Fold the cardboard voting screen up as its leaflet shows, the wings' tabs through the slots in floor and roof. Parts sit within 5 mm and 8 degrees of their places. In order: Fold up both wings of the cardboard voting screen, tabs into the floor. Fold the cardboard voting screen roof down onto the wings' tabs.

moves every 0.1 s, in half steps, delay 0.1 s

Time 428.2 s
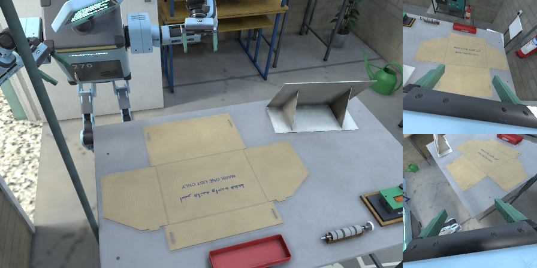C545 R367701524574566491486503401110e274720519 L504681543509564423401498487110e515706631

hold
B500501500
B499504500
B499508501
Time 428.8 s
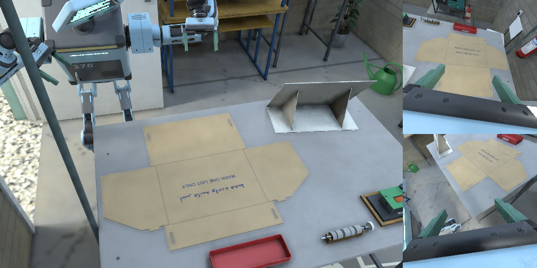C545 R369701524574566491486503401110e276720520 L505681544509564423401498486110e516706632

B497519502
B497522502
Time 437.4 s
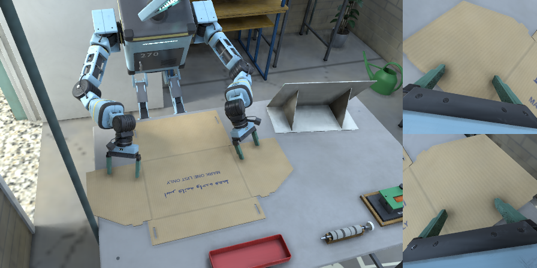C545 R427778459496585447402506517110e377739544 L561777494537584461433494426110e556738591

R472448483499500494500 L531448502
R454444473498500490500 L554442504
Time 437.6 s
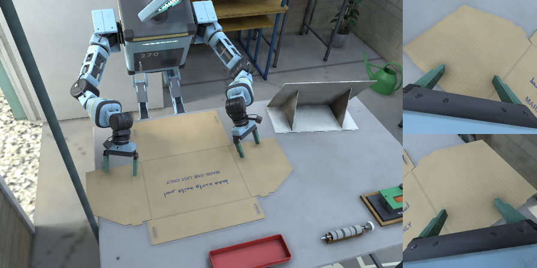C545 R425773458497585447402508517110e375738544 L563773494536585461434494426110e556737591

R433454460497500486500 L575452505
R423470454497500484500 L585466505
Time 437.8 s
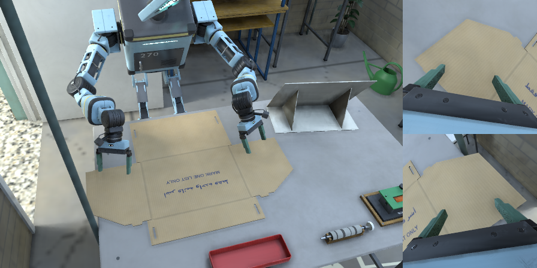C545 R419767454501584446402512517110e372735543 L570766494536585460434493426110e559733592

R421482453497500484500 L587476505
R424490456497500486500 L583484506
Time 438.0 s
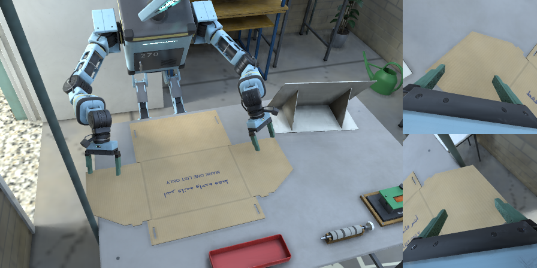C545 R408764447507583445403520517110e367733544 L582763495535585461434493425110e563729593

R438496466498500488500 L566492505
R458500476498500492500 L547496503
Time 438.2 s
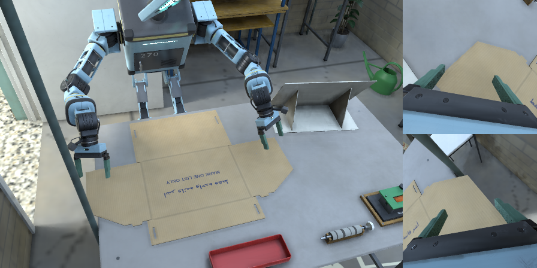C545 R402764444510583445404523517110e366732544 L588762496535585461434493425110e563728593

R479500488499500496500 L525498501
R493500495 L508500500
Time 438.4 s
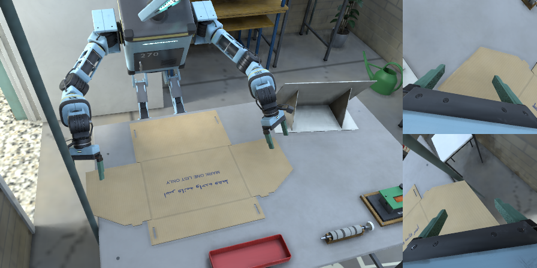C545 R398764442513582444405526516110e365731544 L593761496535585461434493426110e564727594

hold
hold
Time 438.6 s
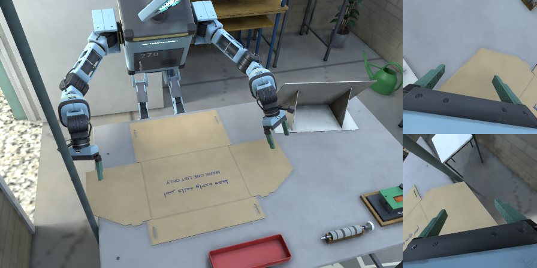C545 R398764441513582444405526516110e365731544 L593761496535585461434493426110e564727594

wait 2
R502514500 L500514500
R502530500 L500528500
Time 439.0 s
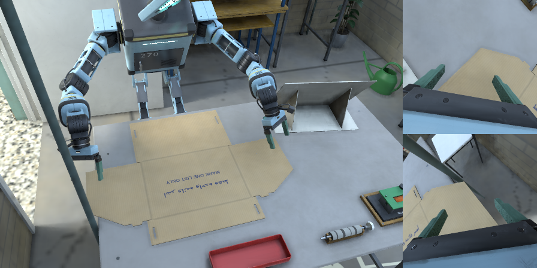C545 R398764441513582444405526516110e365731544 L593762496536585460434493426110e564727594

R502544500 L502544500
R502550500 L504550499
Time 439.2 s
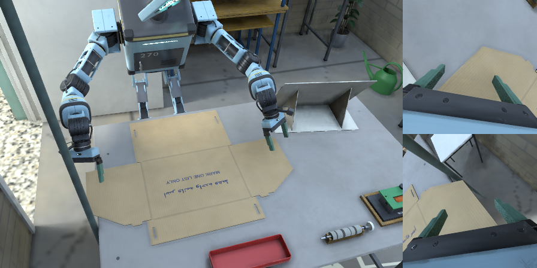C545 R398768441513582444405526516110e365732544 L593765496536585461434493426110e564728594

R504548499 L504548501
R502540500 L502540500
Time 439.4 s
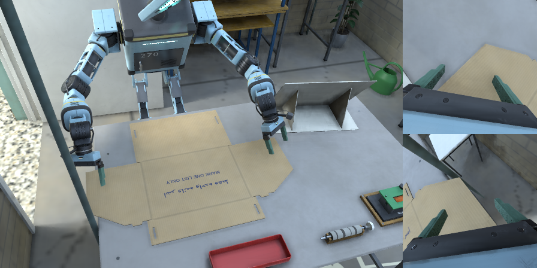C545 R398774441513582444405526516110e366734545 L593771496536585461434493426110e563730594

R500528500 L500532500
R500518500 L500526500
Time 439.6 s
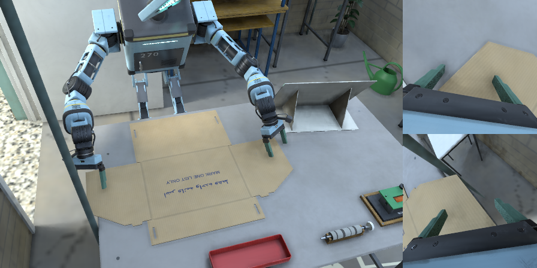C545 R399778441513582444405526516110e367736545 L593776496536585461434493425110e563732594

R500510500 L500520500
R500506500 L500516500
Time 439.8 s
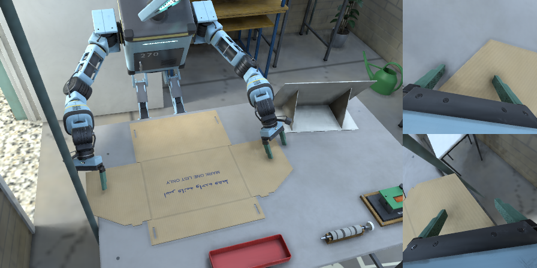C545 R399779441513582444405526516110e367737545 L593777496536585461434493425110e562733594

hold
hold
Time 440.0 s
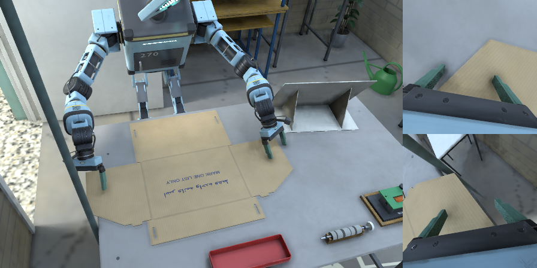C545 R398780441513582444405526516110e367737545 L593778496537584461433494426110e562733594

L500516500
hold
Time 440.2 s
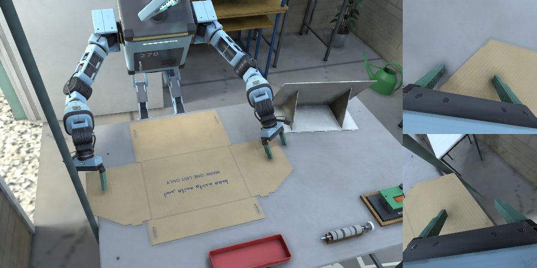C545 R398780441513582444405526516110e367737545 L593778496537584461433495426110e562733594

hold
hold
R502502498
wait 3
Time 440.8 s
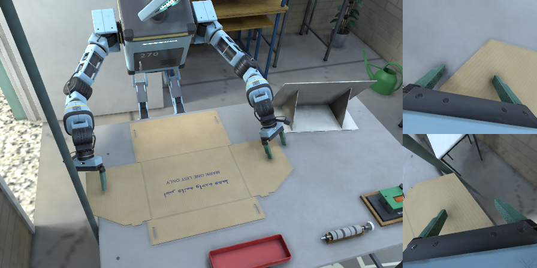C545 R399780441513582444405526516110e367737545 L593778496537584461433495426110e561733593

R506500499 L498508500
R508502500 L494500499
R515502503 L485500497
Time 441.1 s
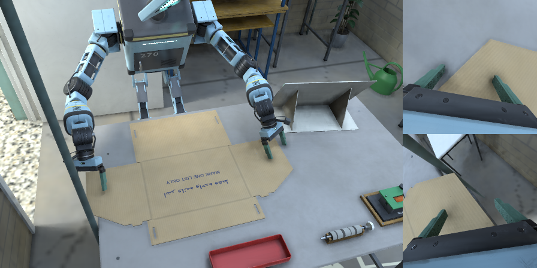C545 R399780441513582444405526516110e368737545 L593778496537584461433495426110e562733594

R517500505 L476500495
R519500504 L476500493
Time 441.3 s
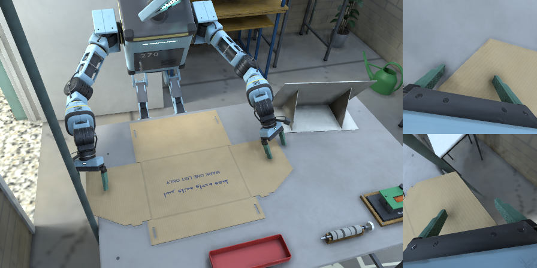C545 R401780442513582444405526516110e368737545 L592778496537585461434494425110e562733594

R517502505 L482500493
R511502504 L489500496
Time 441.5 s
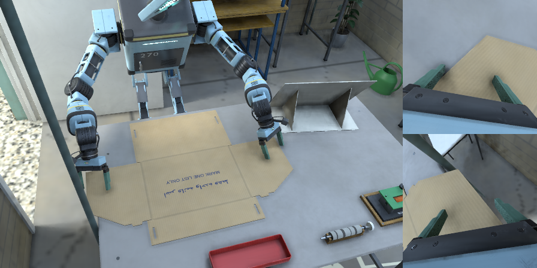C545 R403780442513582444405526516110e368737545 L590778495536585461433494426110e561734593

hold
hold
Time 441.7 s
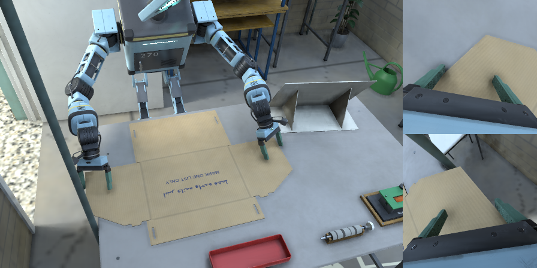C545 R404780442512582444405526516110e369738545 L589778495536585461434494425110e561734593

L493488497498500502500
L491472498
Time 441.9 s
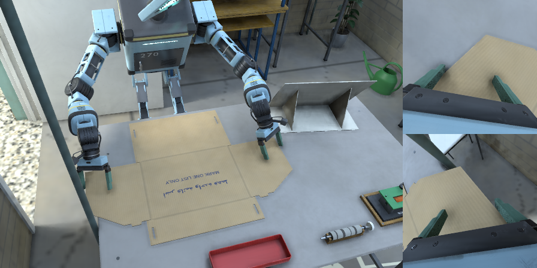C545 R403780442512582444405525516110e369738545 L589777495536585461434494426110e561734593

L489452496497500505500
L487440495498500509500
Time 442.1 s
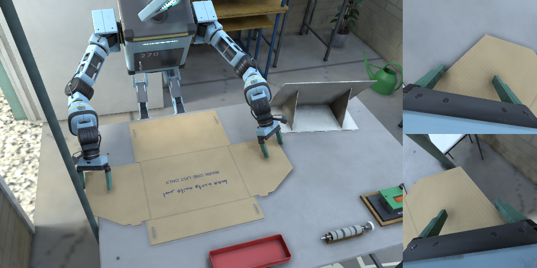C545 R403780442512582444405525516110e369738545 L588774495536585460434493426110e561733593

L484432493496500513500
L480428492497500515500
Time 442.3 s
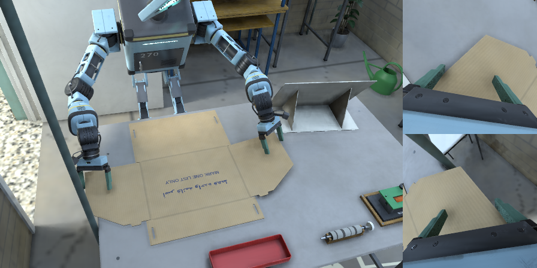C545 R403780442512582444405525516110e369738545 L588767494533586460434490426110e562730593

L474426493495500515500
L470424492495498517500
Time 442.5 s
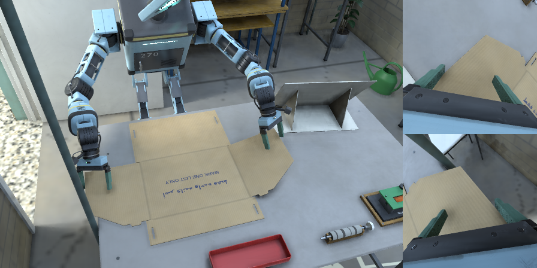C545 R403780442512582444405525516110e368738545 L586759494528586459434486426110e563727592

L465426489494498520500
L463430487494500522500
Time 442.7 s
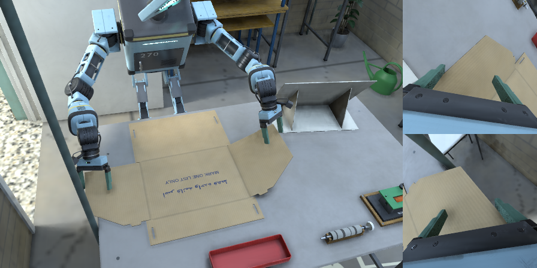C545 R403780442512582444405525516110e368738545 L582749493522587457436479426110e563721591

L465444489496500519500
L472462491496500513500
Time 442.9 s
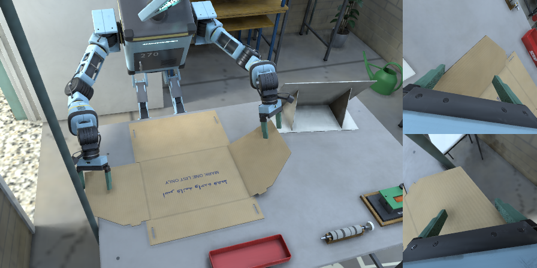C545 R403780442512582444405525516110e368738545 L580743492517588456437475426110e562719590

L491498498498500502500
L513536502501500494500
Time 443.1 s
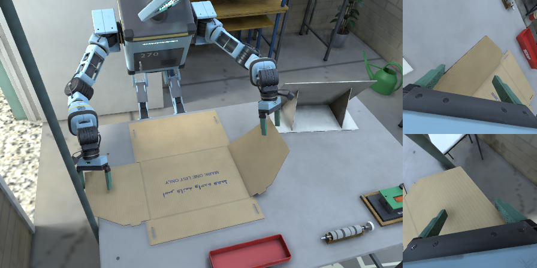C545 R403780442512582444405525516110e368738545 L578740492515588455438473427110e561717589

L525566505504500487500
L530580508505500483500
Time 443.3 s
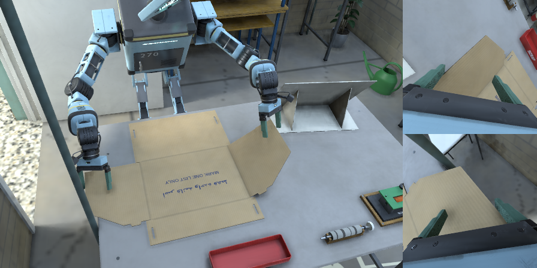C545 R403780443512582444405525516110e369738545 L581745493519588456437477426110e562719590

L535586509505500483500
L539582511503500485500
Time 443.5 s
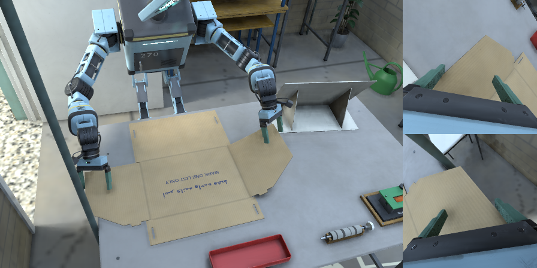C545 R403780442512582444405525516110e368738545 L585754494526587458435484426110e563723592

L537570511504498487500
L533556510502498491500
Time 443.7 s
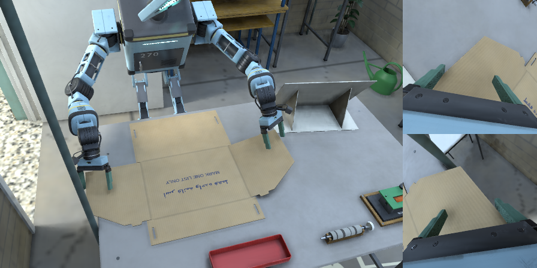C545 R404780443513582444405526516110e369738545 L589763495531586459434488426110e563726593

L517532505501500496500
hold
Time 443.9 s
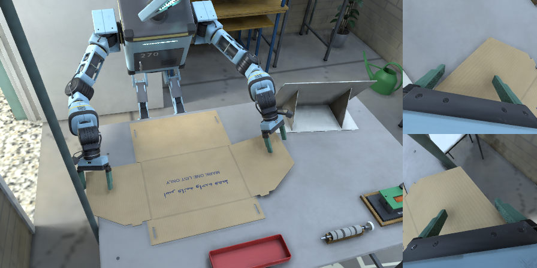C545 R404780443513582444405526516110e369738545 L592768495533585460434491425110e563729594

L500500500
hold
L502502500
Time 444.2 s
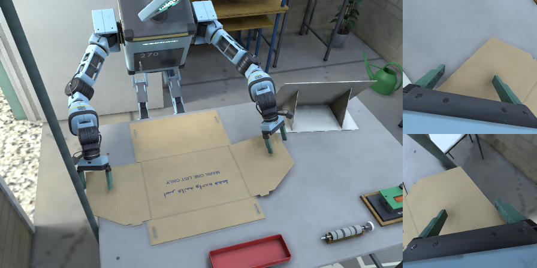C545 R404780443513582444405526516110e369738545 L592769495534585460434491425110e563729594

L507510493502500498500
R500498500 L507518484501500494500
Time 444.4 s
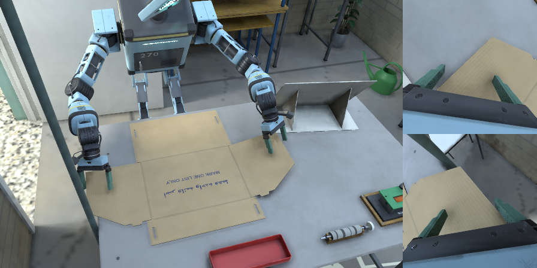C545 R404780443513582444405526516110e369738545 L593770495534585460434492425110e562729593

L497514484
R502500500 L488506490
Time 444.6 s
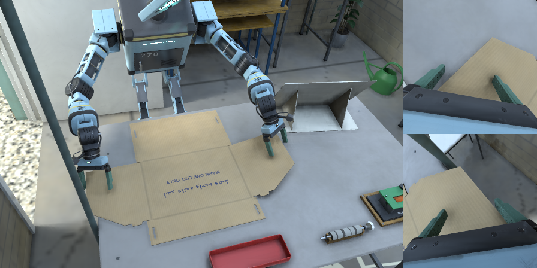C545 R404780443513582444405526516110e369738545 L593771493536585460434493425110e561729592

R504498501 L483500495
R509494502 L483498497
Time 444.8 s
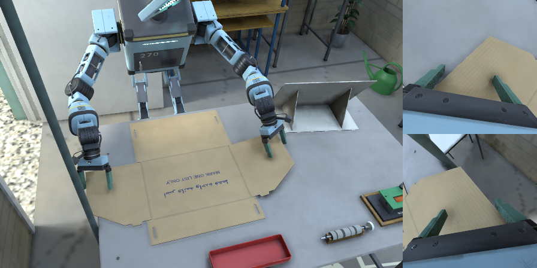C545 R404780443513582444405526516110e369738545 L591772492536584460434493425110e560729591

R509484502502500502500 L487488496502500502500
R513470504503498504500 L485476495503502504500
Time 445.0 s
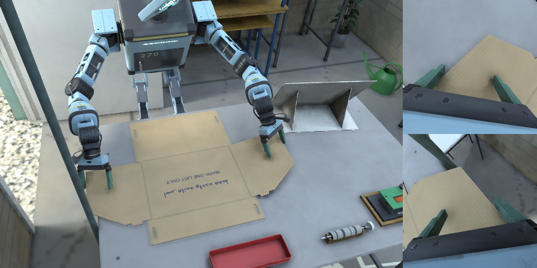C545 R404779443512582444405525517110e369738545 L590771493536585461434494425110e560729591

R518452507505494503500 L478460494503506504500
R522436510507490505500 L471450496503508505500
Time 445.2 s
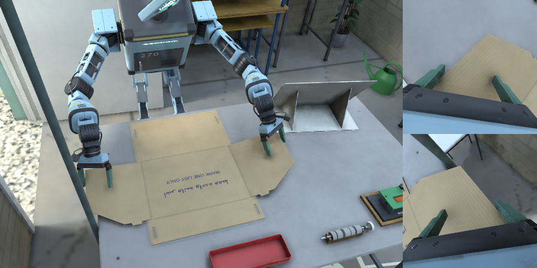C545 R404775443511583445404523516110e369736544 L589768492535585462433494426110e559728590

R533420514509484506500 L458438494505516507500
R545414520509478506500 L448432494505526507500
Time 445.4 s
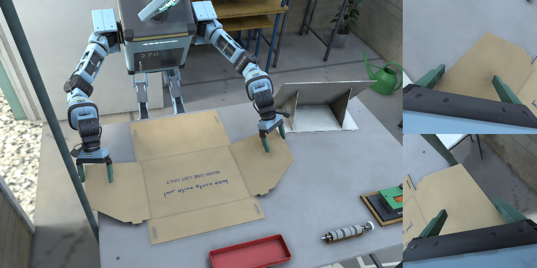C545 R406768444510585448403519512110e369732543 L587761492533586462430495429110e560725590

R556414524510474508500 L437430492505530507500
R562420526510474508500 L433438493507530507500
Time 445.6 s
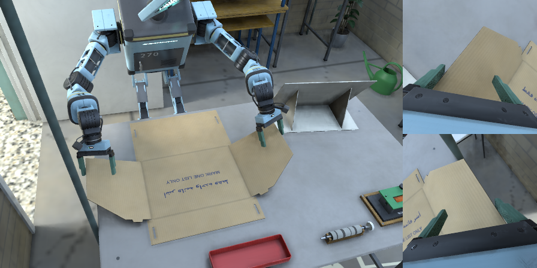C545 R410758446512587452401515504110e371727541 L581753492527588461422496437110e560722589

R569428527508476509500 L429442492507530505500
R575436528508476509460 L425446491507530505460
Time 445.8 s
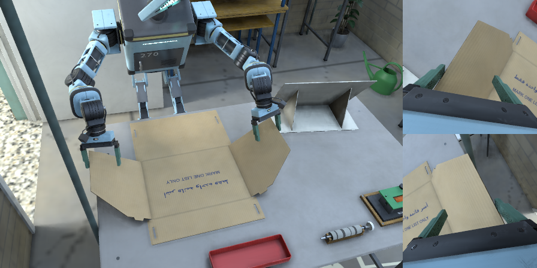C545 R416749449512589456401511495110e374722540 L575746492522589461416497446110e559718588

R584444530508476509460 L420452489507530507460
R588454531508478509460 L418462488507528505460
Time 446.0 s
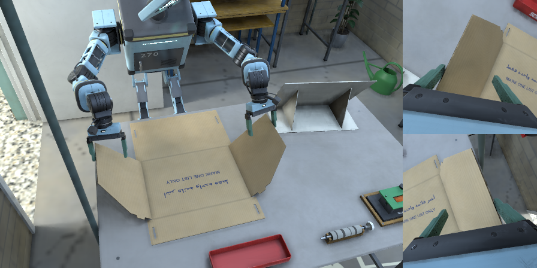C545 R425739453511591459401505484092e382714538 L565738491515591462409497458095e556713585

R594466530509482506460 L411468483509524502460
R591474527507488507460 L413472481510518500460
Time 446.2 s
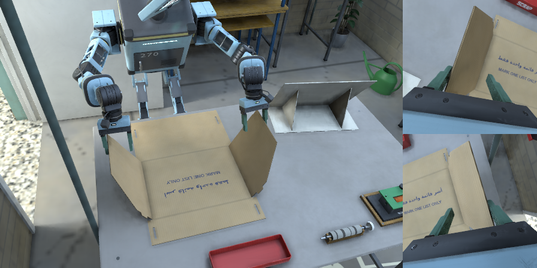C545 R433736456511592462402503479069e385712538 L558736490512592463406498465072e554712584

R578480521505492505460 L423476483508512500460
R556484517505496503467 L442482487506508499465
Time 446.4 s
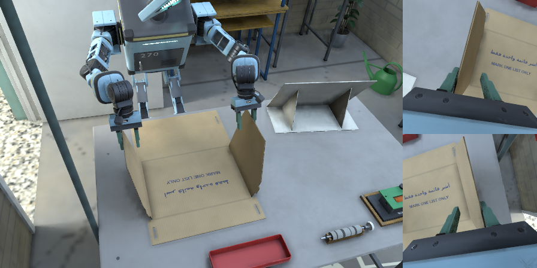C545 R442734459510593465403501475040e394708538 L549733488510593466404499471043e548708580

R530490508502498502500 L470490494
R511496502 L489496498500502500500
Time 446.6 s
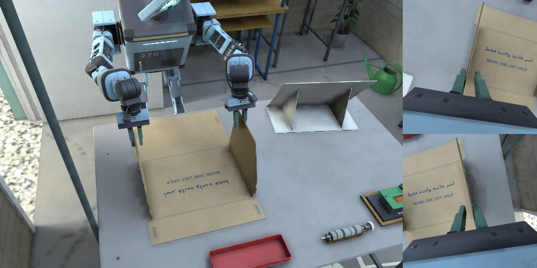C545 R447732460509594467403500474015e400705539 L543731487510594467404500473016e543705578

hold
R500498500500500500485 L500498500500500500484
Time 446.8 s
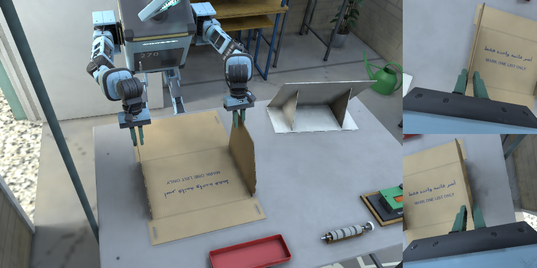C545 R448732460509594467404500474015e401704539 L543731487509594467404500474016e542705578

hold
hold
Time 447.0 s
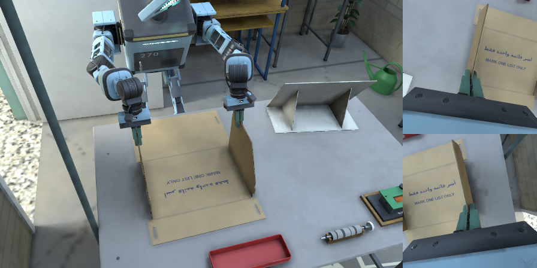C545 R448732460509594467404500474003e401704539 L543731487509594467404500474003e542705578

L500500500
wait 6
R496494513494500499500 L496496513491500498500e531530510
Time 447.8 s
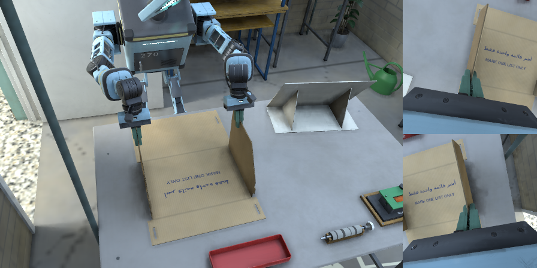C545 R448732460509594467404500473002e401704539 L543731487509594467404500474002e542705578

R493490526485500497500 L493492526485500497500
R489490535480500494500 L491492536479500496500
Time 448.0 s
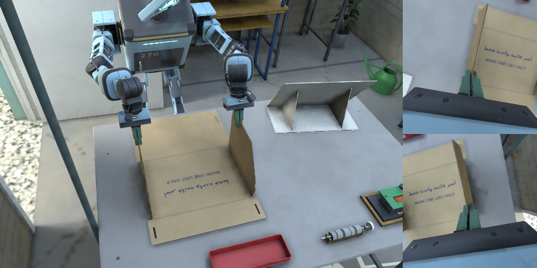C545 R447731461510593465404500473002e398706539 L543731488510593465404500474002e545707579

R487490539476500495500e427552500 L488494541478500494500
R488490543476500495500 L486496544476500493500
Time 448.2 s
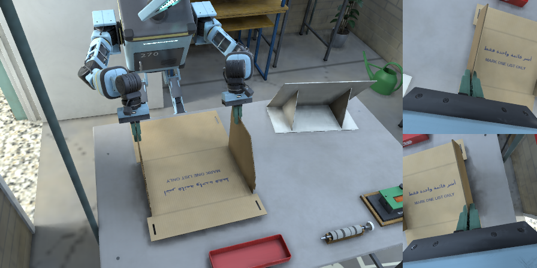C545 R446730465512590458404500473003e389711538 L542729491511590458404500474002e552713583

R486492550472502493500 L486498552472500491500
R483496556468502492500 L483502558470500492500
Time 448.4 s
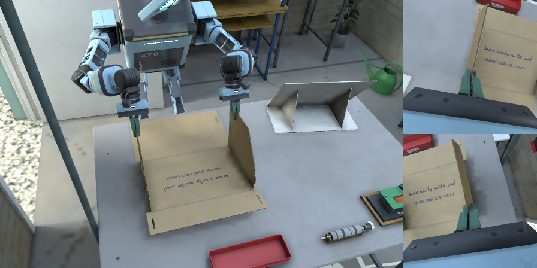C545 R445729471515584447404500473003e377719539 L540728498515583447404500473002e562720590

R482500561465500491500 L482506563467500490500
R482504563465500491500 L482510563467500490500
